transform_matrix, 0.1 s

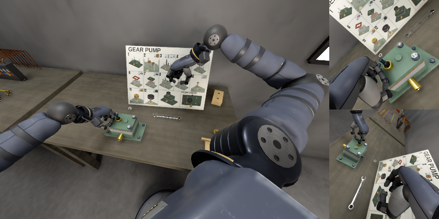R 401 -399 1098, 0 0 -100, 87 50 0, 9, tips 18 30 106, 17 64 108, 6 43 74, -10 40 66, -21 39 60. L 532 -71 947, 0 0 -100, -49 87 0, 3, tips 20 -34 107, 18 -58 109, 7 -45 62, -10 -43 56, -22 -42 50. Base. Head -42 48. Camera 109 -53 1417, 50 -45 -74, -67 -74 0
right matrix: -0.498 0.867 -0.001 0.401 0.867 0.498 0.001 -0.399 0.001 0.000 -1.000 1.098; gripper: 0.009; thumb: 0.018 0.030 0.106; index: 0.017 0.064 0.108; middle: 0.006 0.043 0.074; ring: -0.010 0.040 0.066; little: -0.021 0.039 0.060
left matrix: -0.874 -0.486 -0.001 0.532 -0.486 0.874 -0.004 -0.071 0.002 -0.003 -1.000 0.947; gripper: 0.003; thumb: 0.020 -0.034 0.107; index: 0.018 -0.058 0.109; middle: 0.007 -0.045 0.062; ring: -0.010 -0.043 0.056; little: -0.022 -0.042 0.050
base: 0.000 0.000 0.000
head: -0.732 0.838

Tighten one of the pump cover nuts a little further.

right thumb: 0.017 0.029 0.106; index: 0.018 0.065 0.108
left matrix: -0.877 -0.481 0.000 0.532 -0.481 0.877 -0.004 -0.071 0.002 -0.004 -1.000 0.947; gripper: 0.000; thumb: 0.019 -0.056 0.092; index: 0.024 -0.035 0.091
